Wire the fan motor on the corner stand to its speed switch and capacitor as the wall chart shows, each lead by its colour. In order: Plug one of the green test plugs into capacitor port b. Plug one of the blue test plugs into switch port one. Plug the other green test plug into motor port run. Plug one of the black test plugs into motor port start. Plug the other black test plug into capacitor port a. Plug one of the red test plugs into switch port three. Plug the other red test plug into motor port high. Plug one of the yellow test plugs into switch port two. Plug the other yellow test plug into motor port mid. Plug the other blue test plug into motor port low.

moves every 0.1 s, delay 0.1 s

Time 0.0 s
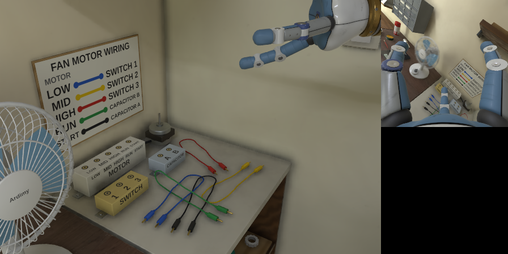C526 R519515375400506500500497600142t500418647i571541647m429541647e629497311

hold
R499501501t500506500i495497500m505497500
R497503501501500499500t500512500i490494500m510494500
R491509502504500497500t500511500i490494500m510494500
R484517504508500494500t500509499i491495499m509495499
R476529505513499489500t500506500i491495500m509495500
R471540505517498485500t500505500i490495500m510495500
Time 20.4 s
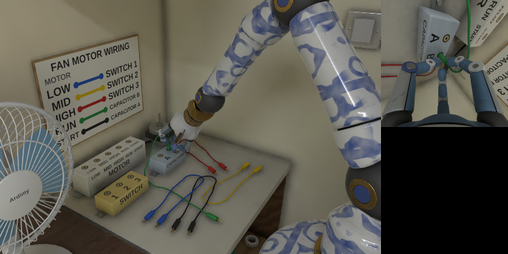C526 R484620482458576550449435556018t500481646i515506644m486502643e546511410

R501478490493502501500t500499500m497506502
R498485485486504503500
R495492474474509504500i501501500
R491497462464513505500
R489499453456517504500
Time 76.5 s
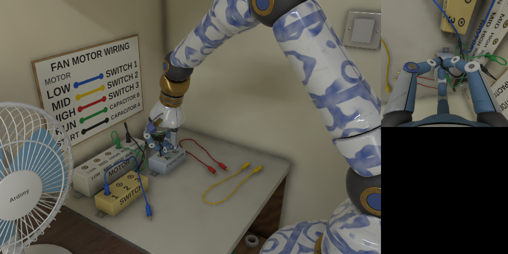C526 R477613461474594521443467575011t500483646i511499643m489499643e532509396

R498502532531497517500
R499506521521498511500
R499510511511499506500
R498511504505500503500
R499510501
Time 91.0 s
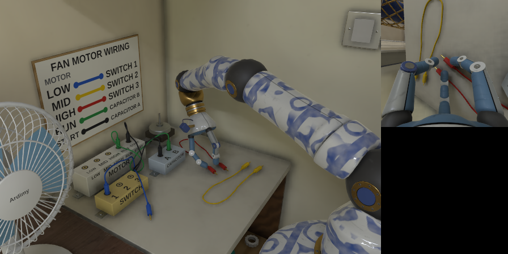C526 R513632470529582451457557570027t500479646i519511647m481511647e528556431

hold
R499502500t500502500i497499500m503499500
R499503500500500499500t500504499i494497498m505497498
R499504500t500513495i483490491m516491492
R499504500t500502499i496498498m503498498
R499506500500501500500t500508497i490494495m510494495
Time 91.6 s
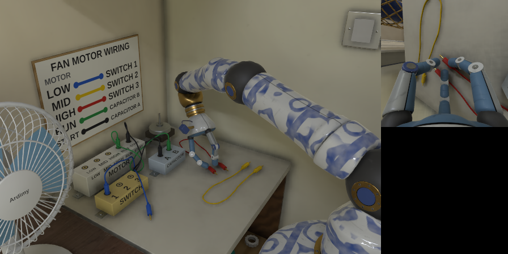C526 R513634470530582451458558570014t500484645i512507645m487507644e528557431

R500507500t500494503i508505504m493504504
R500507500t500495503m493504504
R500507500i510507506m491507506
R501506500t500498501i507506504m495504503
R501503500i503503502m498502501
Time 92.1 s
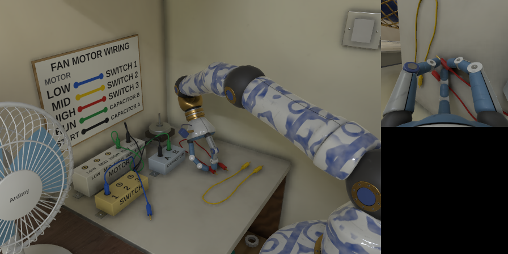C526 R512637470530582450458558570017t500482647i514507645m486507645e528560432

Ri503504502m497503502
Ri504504502
Ri504505502m496504502
Ri504506503m496505503
Rt500499500i489496499m510496499
Ri480490488m519490488
Ri481491488m518491488
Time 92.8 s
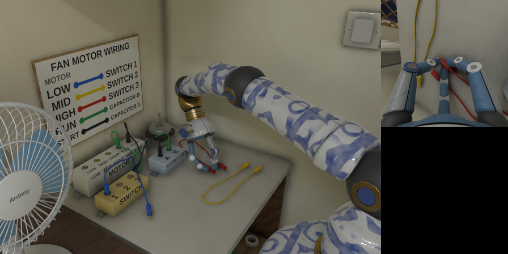C526 R513637470529582451458557570014t500481647i512505646m488505646e528560432

Ri484496490m516496490
Ri485500492m515500492
Rt500501500i485500493m515500493
Rt500502499
hold
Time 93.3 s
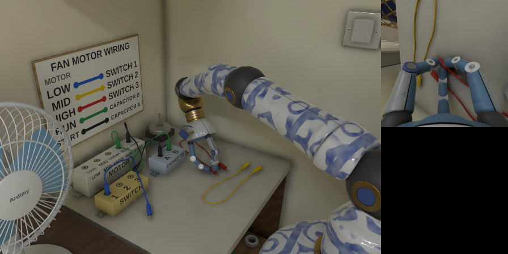C526 R513638470530582450458558570012t500481647i511502644m489501644e528560432

hold
hold
R500496500
R500491500
R500482500
R499473499
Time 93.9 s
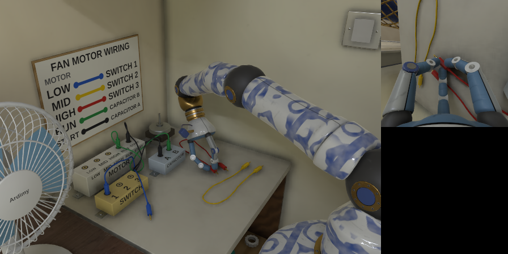C526 R513636470530582451458558570012t500482646i511502644m489502644e528559431

R498467498501500501500
R494465497504499504500
R482465491511498509500
R470467484519498516500
R458475477527497522500e505418441
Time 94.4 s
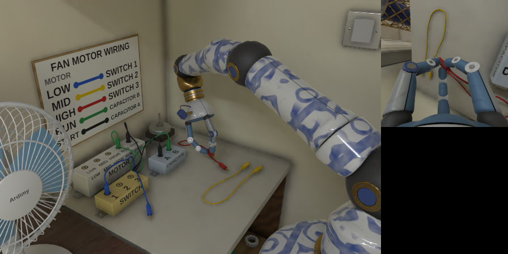C526 R509620469524587458454549574012t500482646i511502644m489502644e528541425

R450485473533497526500e511425433
R446494471535496528500e517440435
R447498470536496528500
R447500470537497527500
R447501471537497526500
